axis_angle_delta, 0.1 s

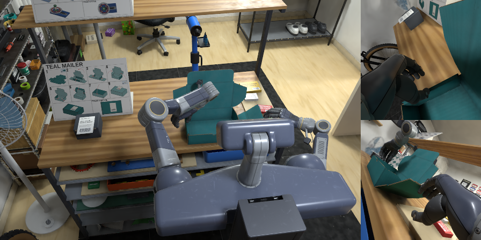R 523 -292 935, 41 65 -64, 35 54 77, 43, tips 15 18 124, 21 76 125, 4 76 125, -12 77 122, -27 79 109. L 565 128 962, 11 0 -99, -4 -100 0, 31, tips 15 -24 124, 21 -70 125, 4 -70 125, -12 -70 122, -28 -73 109. Base. Camera -390 225 1926, 70 -6 -71, -11 -99 -2

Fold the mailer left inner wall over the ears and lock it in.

right position: 0.1 0.0 -0.1; rotation: -0.31 0.95 0.07 0.1; gripper: 4.3; thumb: 0.0 0.0 0.0; index: 0.0 0.0 -0.1; middle: 0.0 0.0 0.0; ring: 0.0 0.0 0.0; little: 0.0 0.0 0.0
left position: 0.0 0.1 -0.2; rotation: -0.41 0.91 0.00 0.5; gripper: 3.2; thumb: 0.0 0.0 0.0; index: 0.0 0.0 0.0; middle: 0.0 0.0 0.0; ring: 0.0 0.0 0.0
